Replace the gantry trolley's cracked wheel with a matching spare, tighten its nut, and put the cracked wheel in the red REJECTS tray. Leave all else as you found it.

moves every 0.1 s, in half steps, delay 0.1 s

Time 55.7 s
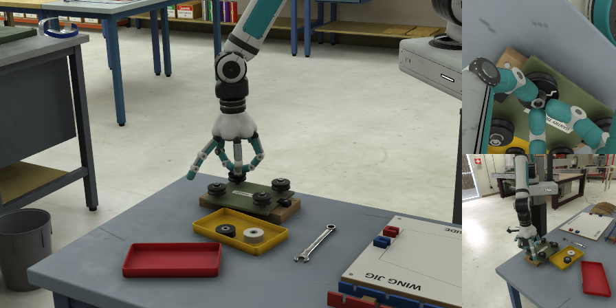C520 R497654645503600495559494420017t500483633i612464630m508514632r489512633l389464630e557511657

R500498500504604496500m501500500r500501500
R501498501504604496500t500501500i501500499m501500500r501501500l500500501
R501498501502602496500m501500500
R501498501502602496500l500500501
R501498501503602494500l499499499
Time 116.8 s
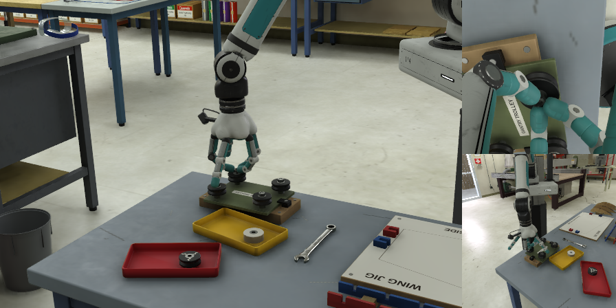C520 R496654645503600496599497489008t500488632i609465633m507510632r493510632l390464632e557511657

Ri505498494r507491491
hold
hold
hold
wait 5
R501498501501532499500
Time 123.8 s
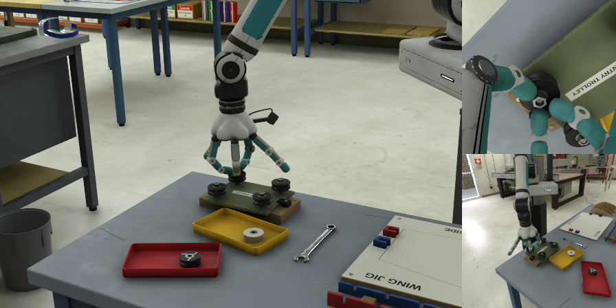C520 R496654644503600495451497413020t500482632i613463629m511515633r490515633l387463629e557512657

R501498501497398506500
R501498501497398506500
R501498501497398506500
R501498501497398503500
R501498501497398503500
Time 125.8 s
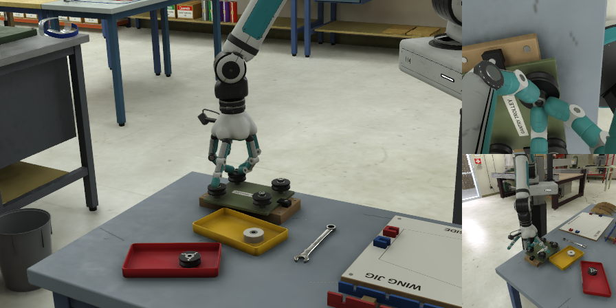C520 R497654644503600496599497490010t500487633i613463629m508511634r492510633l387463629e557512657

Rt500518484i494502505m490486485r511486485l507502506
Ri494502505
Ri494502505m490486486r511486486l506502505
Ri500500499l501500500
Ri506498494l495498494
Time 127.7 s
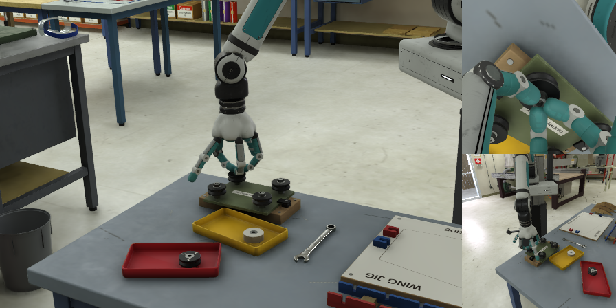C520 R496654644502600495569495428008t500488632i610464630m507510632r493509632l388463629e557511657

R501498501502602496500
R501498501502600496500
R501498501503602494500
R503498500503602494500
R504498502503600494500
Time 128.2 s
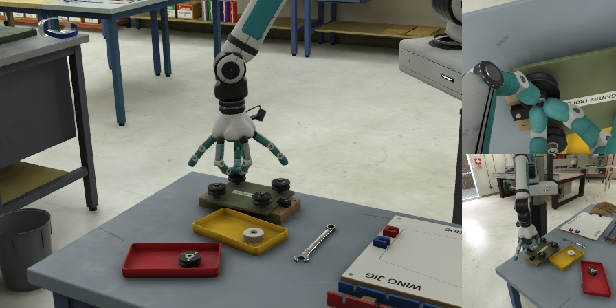C520 R496654644503600495478496403008t500488632i610464630m507510632r493509632l388463629e557512657

R504498502503602494500
R504498502503602494500
R504498502502602496500
R503498500502602496500
R503498500503600494500
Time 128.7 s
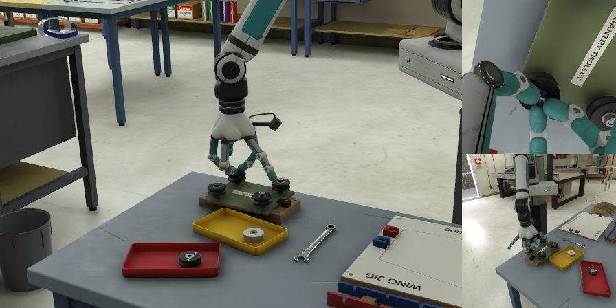C520 R496655644502600495407500464008t500488633i610464630m507510632r492509632l388463629e557511657

R503498500503600494500
R503498500503602494500
R503498500503602494500
R503500500502602496500
R503500500502602496500
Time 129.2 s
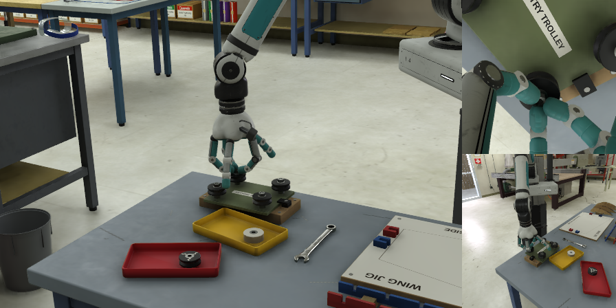C520 R496655645503600496418505557008t500488633i610464630m507510632r493509632l388463629e557512657

R503498500503600494500
R501498499503600494500
R501500499502602496500
R501500499503602497500
R501500499504602496500
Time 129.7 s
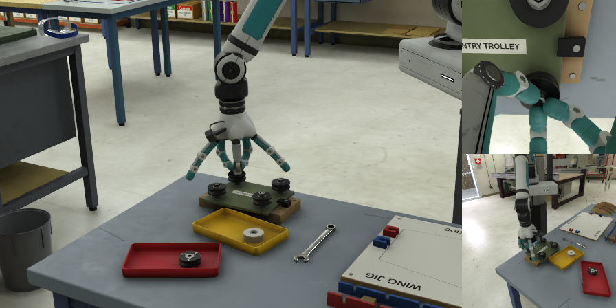C520 R497655645503600495502504600008t500488633i610464630m507510632r493509632l388463629e557512657

R501500499502602496500
R500500500502600496500
R500500500502600496500
R500500500502594496500
R501500501503582497500
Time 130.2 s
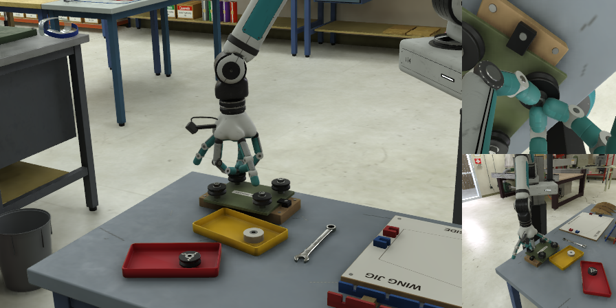C520 R497655644503600495584500555008t500488632i610464630m507510632r492509632l388463629e557512657

R501498501501554499500
hold
hold
R500498500500498500500t500515486m491487488r510488487
R500498500500492500500t500507494i501500500m496494495r505494495
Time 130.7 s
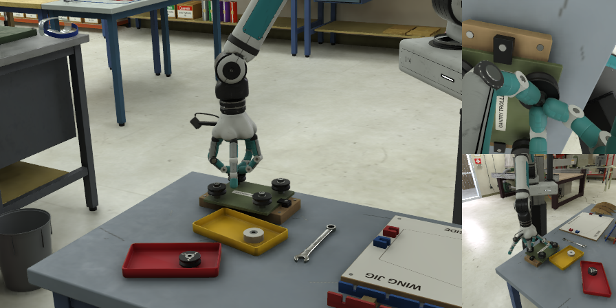C520 R497655644502600495597499526008t500488632i610464630m507510632r492509633l388463629e557512657

R501498501499470501500t500499500i500501500m500499500r500499500
R501500501499444501500i499500500m501500500r500501500
R501500501498422504500t500499500i499500500m501501500r500501500
R500500500497406506500t500499500r500501500
R501498501496400504500t500498500m501502500r499502500
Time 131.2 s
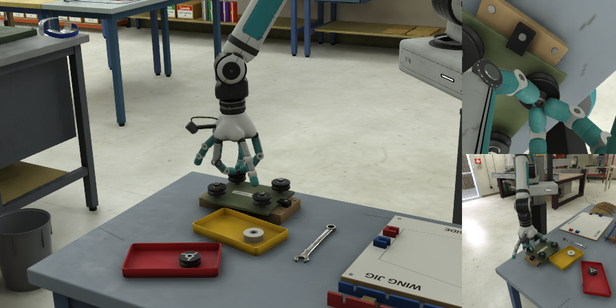C520 R497655644502600496573501568011t500486633i609465631m508512632r491510633l388463629e557512656

R501498501497398503500t500495500m503504500r498504500
R501500501497398506500r498505499
R501500501497398506500t500498500i502499499m502501500r499503500
R503498503497398506500i501500500
R501498501496398504500l499500500
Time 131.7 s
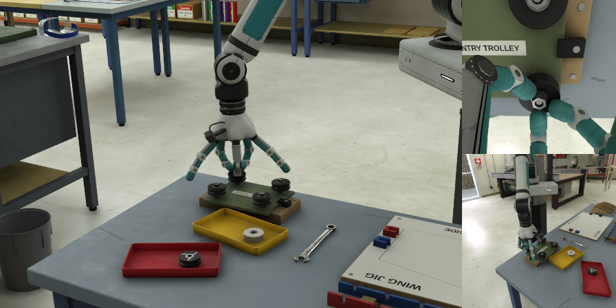C520 R496655644503600496484505599020t500482633i610464630m510515632r489514633l388463629e557512656

R501498501497398503500i501500500
R501498501498398504500
R501498501497398506500i502499499
R501498501497400506500
R501498501496400504500
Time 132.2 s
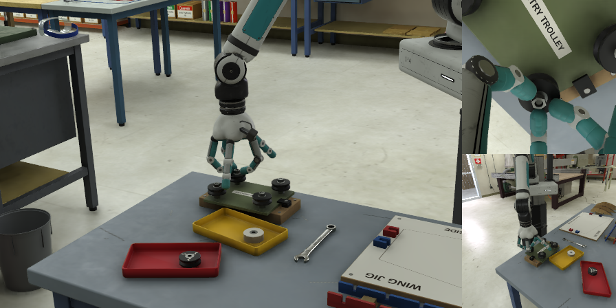C520 R497655644503600496409504541020t500482633i613464629m511514632r489515633l387463629e557512656

R501498501496398504500
R501498501497398506500
R501498501498398504500
R501498501498398504500
R501498501497398506500
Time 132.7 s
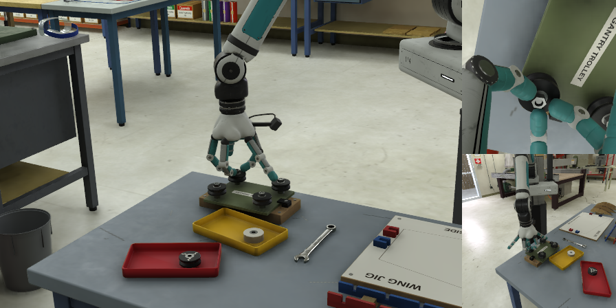C520 R496655644503600496415500447020t500482633i613463629m511514632r489515633l387463629e557512657

R503498500497398506500
R501498501498398504500
R501498501498398504500
R501498501496400504500
R501498501496400504500
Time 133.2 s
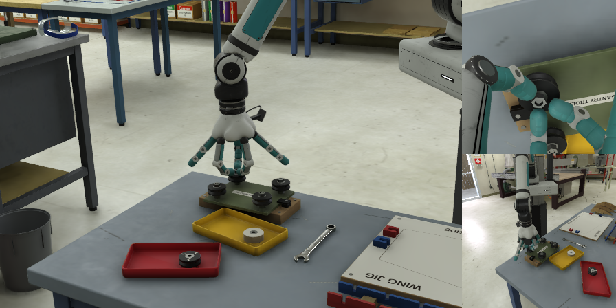C520 R497655644503600496497496400020t500482633i613463629m511514632r489515633l387463629e557512656

R503498503497398506500
R503500500497398506500
R501498501498398504500
R501498501498398504500
R501498501496408504500
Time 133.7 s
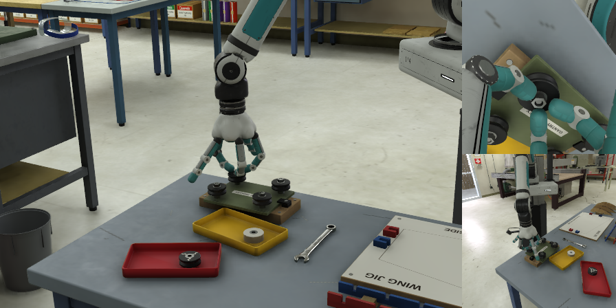C520 R497655644503600496582495443020t500482633i613463629m511514632r489515633l387463629e557512656

R501498501496420504500
R501498501498446504500
hold
R501498501500496500500
hold
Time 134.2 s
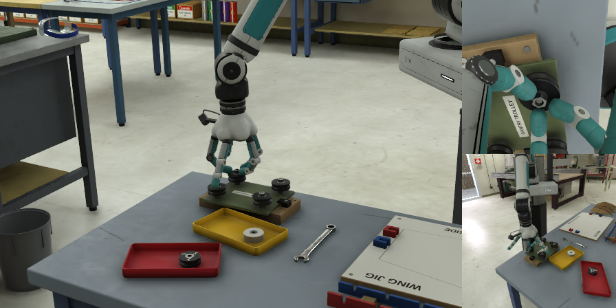C520 R497655644502600496599497490020t500482633i613463629m511514632r489515633l387463629e557512656

Rt500501500r501499500
R503498503500502500500t500504500m498497500r503496500
Rt500505500m497496500
R501498504500502500500t500505500r504496499
Rt500505500m497496500r504496499
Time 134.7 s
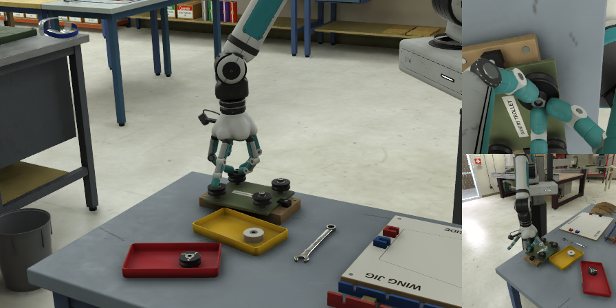C520 R497655645503600496599497489012t500486633i613463629m509512633r491511633l387463629e557512657

R501500501500502500500t500499499m497496500r501499499
Rt500498499m499498500
Rt500507495i499500501m497497496r504495495l501500501
Rt500515490i497501503m493492491r508489491l504501503
Rt500517487i493502506m491489488r510487488l507502506
Rt500514489i492502506m492490490r508488490
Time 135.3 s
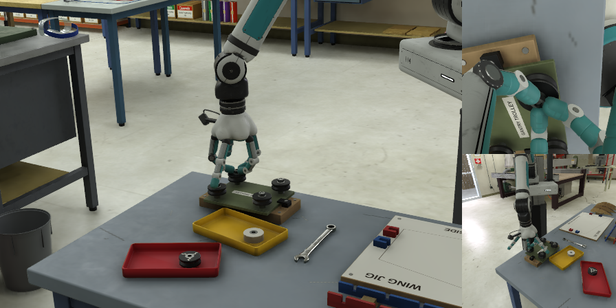C520 R496655645503600496599497488009t500488632i612464630m507509632r493511633l389464630e557512657

Rt500514488i499500500m492489489r509487488l501500500
Ri505498494l495499495
hold
Rl496499496
hold
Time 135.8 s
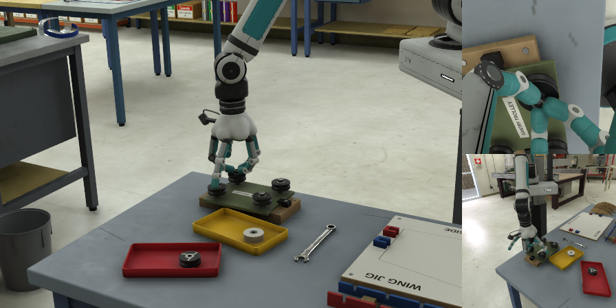C520 R496655645503600496599497488008t500488632i609464631m507509632r493511633l390464631e557512657

hold
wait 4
R501498501501530499500
R503498500502562496500
R501498501502584496500
R501498501502596496500
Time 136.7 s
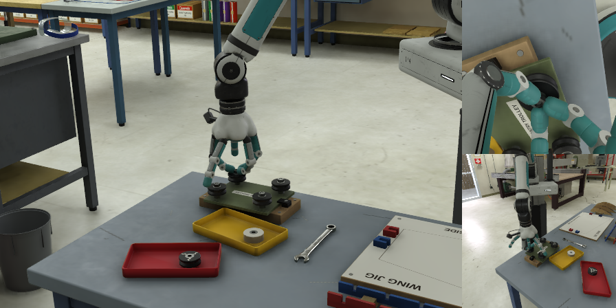C520 R497655645503600496594496465008t500488632i610464630m508509633r493511633l388464629e557512657

R501498501503600497500
R501500501503602494500
R501500501503602494500
R501500501502602496500
R501500501502600496500
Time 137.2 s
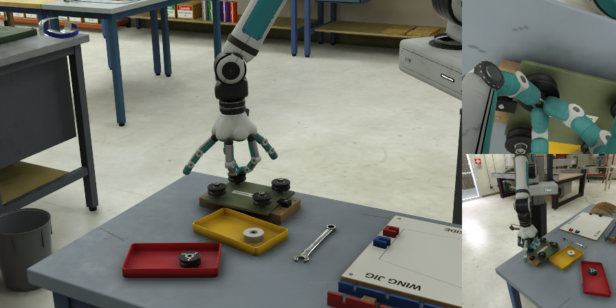C520 R497655645503600496525495403008t500488632i610464630m508509633r493511633l388464629e557512657

R501500501503600494500
R501500501503602494500
R501500501503602494500
R503500503502602496500
R503500503502602496500
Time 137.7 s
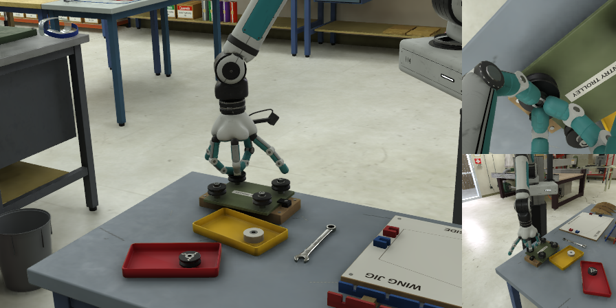C520 R497655644503600496434499425008t500488633i610464630m508509633r494511632l388464629e557512657

R503500503503602494500
R503500503503602494500
R503500503503600494500
R503500503502600496500
R503500503502602496500
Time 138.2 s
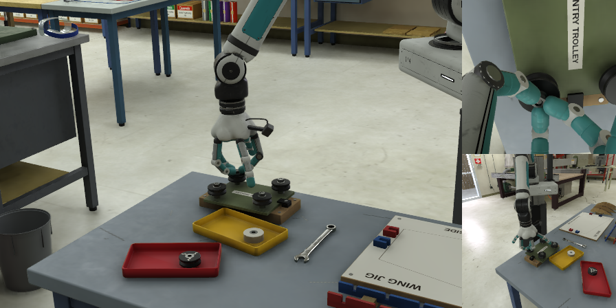C520 R496655644503600496401503513008t500488633i610464630m508509632r494511632l388464629e557512657

R503500503503602494500
R503500503503602494500
R503500503502602496500
R503500503502602496500
R503500503503600494500
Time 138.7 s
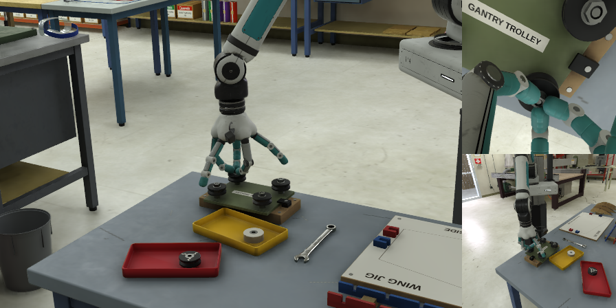C520 R496655645503600495456505590008t500488633i610464630m508509632r494511632l388464629e557512657

R503500503503600494500
R503500503502602496500
R503498503503602497500
R503498503503602494500
R501500501503602494500
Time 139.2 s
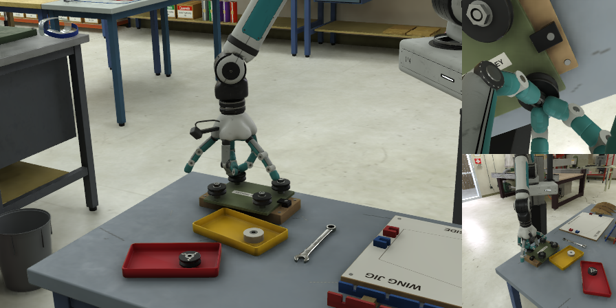C520 R496655645502600496550503587008t500488633i610464630m508509632r493511632l388464629e557512657

R501498501503592497500
R503498500501580499500
R501498501501554499500
R501498501
R501498501500504500500
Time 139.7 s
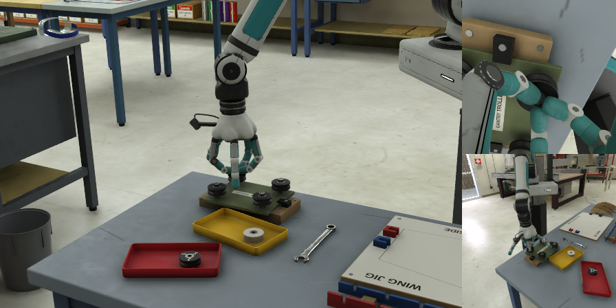C520 R497655645503600496597498526008t500488633i610464630m507508632r493510632l388464629e557512657

hold
Rt500513489i502500499m492491490r508489489
R501498501500498500500t500506496i501500500m496496496r504495496
R501498501500496500500t500499500i499500500m500500501r500499500
R501498501499478501500i498500501m501500500r500501500
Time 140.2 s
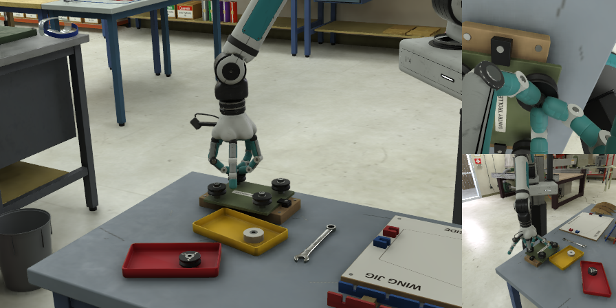C520 R497655645503600496597498524008t500488633i611464630m507509632r493510632l388464629e557512657

R501498501497452503500t500499500m501501500r499501500
R501500501498428504500m501501499
R503500500497408506500t500498499m501502499r499502499
R503498500496398504500t500495499i501500499m503504500r497504499
R501498501497396506500t500495499i502500500r498503500
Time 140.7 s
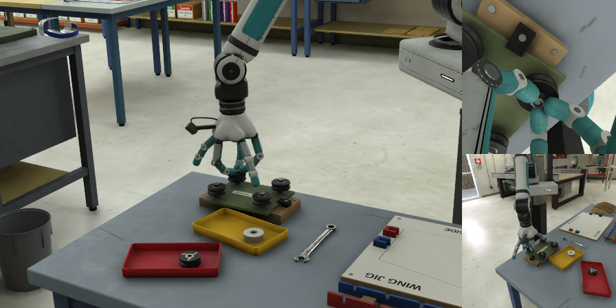C520 R496655645503600496571501570012t500486633i609464631m508510632r491512633l388464629e557512657

R501498501497396506500t500497500i503500499l500500501
R501498501498396504500t500500501i502500499m500502501l499499500
R501498501498396504500
R501498501496396504500t500501500
R501498501496396504500
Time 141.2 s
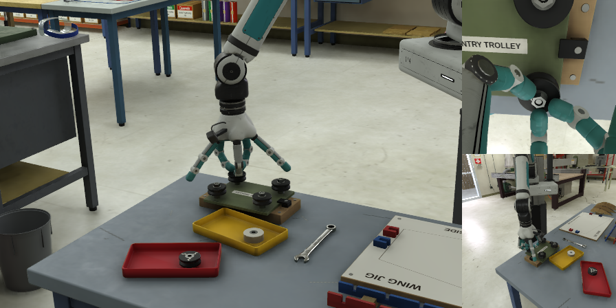C520 R497655645503600496479504598020t500482633i612464630m510514632r490514632l387463629e557512656

R501500501497398506500m501500500
R501500501497396506500
R501498501497396503500
R501498501497396503500
R501498501497396506500
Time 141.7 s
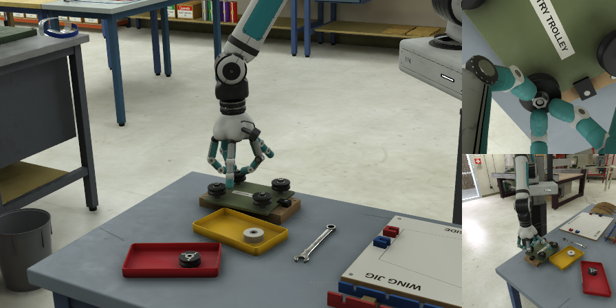C520 R497655645503600496406504535020t500482633i612464629m511514633r489514632l387463629e557512657

R501498501497396506500
R501498501497396506500
R501500501497406503500
R501498501497420503500
R501498501497448503500
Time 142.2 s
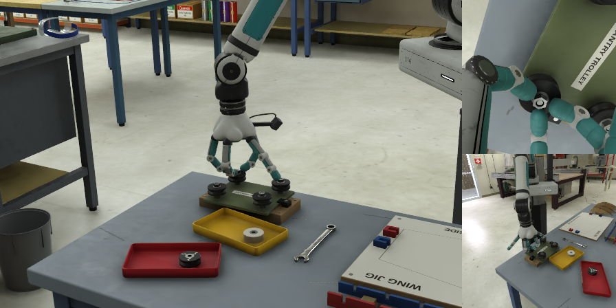C520 R497655645503600496419500442020t500482633i612464629m511514633r489514632l387463629e557512657

R501498501499480501500
hold
hold
Rt500502500m498498500r501498500
R503498500500502500500t500505500m497496500r503496500
Rm497496500
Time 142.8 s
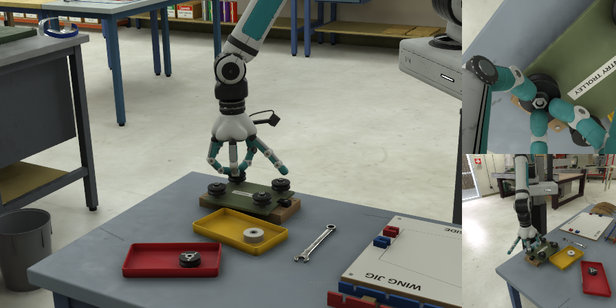C520 R497655645503600495435498424019t500483632i612464629m511514633r490514632l387463629e557512657

R501498501500502500500t500505500m497496500r503496500
Rt500501500m497496500r503496500
Rt500504497i499500501m498497497r502497497
Rt500511491i496501504m494492491r506492492l503501503
Rt500517485i494502505m490487485r509488486l506502505
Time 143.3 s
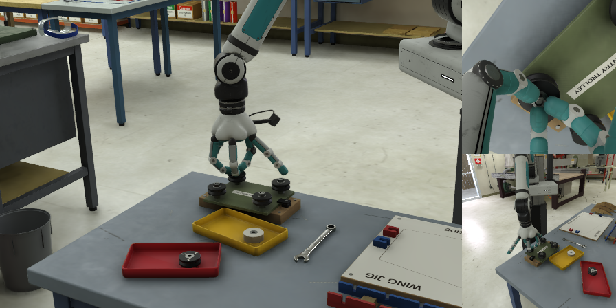C520 R497655644503600495433498425010t500487633i612464629m508510634r493510633l387463629e557512657

Rt500517484i494502505m490487486r510487486l506502506
Rt500518484i494502505m489486486r510486486l506502505
Ri504499495l495499495
Ri506498494l494499494
Rm489485485
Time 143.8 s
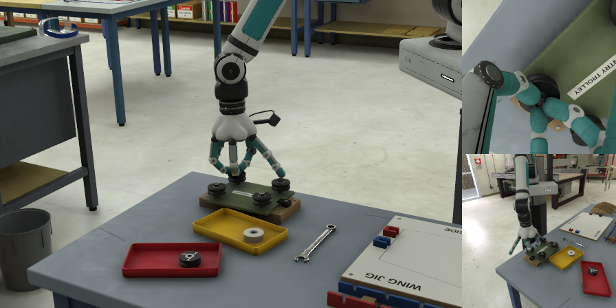C520 R497655645503600495433499425008t500488632i606466635m507510632r493510632l393465635e557512657

Rl498499498
hold
hold
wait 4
R501498501501530499500
R501498501503562497500
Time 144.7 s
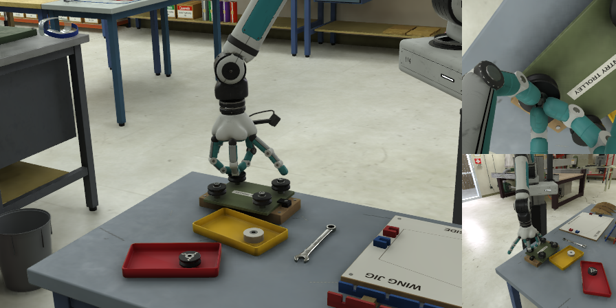C520 R497655645503600495431499428008t500488632i611464629m507510632r493510632l388464630e557512657

R501498501503582497500
R501498501503596497500
R501498501502602496500
R501498501502604496500
R501498501503604494500
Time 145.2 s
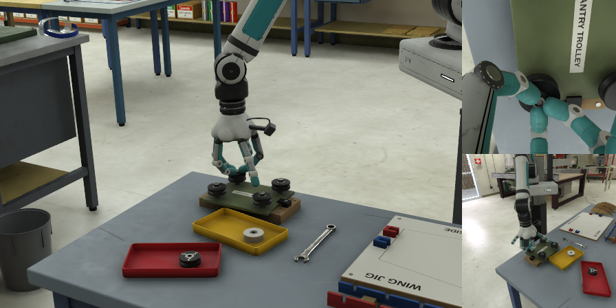C520 R497655644503600495400503506008t500488633i612464629m507510632r493510632l388464630e557512657

R501498501503602494500
R503498503503602497500
R503498503503604497500
R503500503503604494500
R501500501503602494500
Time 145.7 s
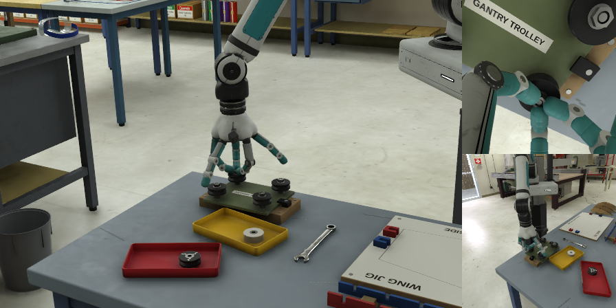C520 R497655644502600496451505587008t500488633i612464629m508509632r493510632l388464630e557512657

R501498501503602494500
R503500503502604496500
R501500501502604496500
R501500501503604494500
R501500501503604494500
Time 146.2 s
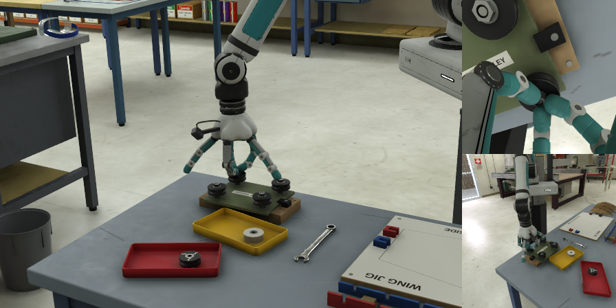C520 R497655645503600495546503589009t500488633i612464629m511507632r496512632l388464630e557512657

R501500501503600497500
R503500503503590497500
R503500503502574496500
R504500502500542497500
R504500502500514500500
